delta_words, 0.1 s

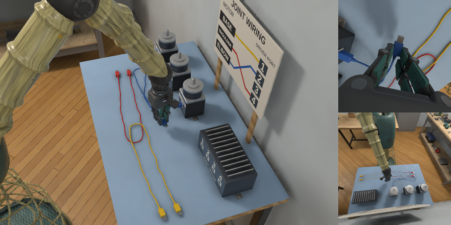R -19 1039 910, 1 100 0, -85 1 -53, 17. Camera 1113, 1 74 67, 100 -1 0

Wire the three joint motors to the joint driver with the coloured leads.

R right 14 up 13 near 41 ccw 15 tipleft 1 close 17
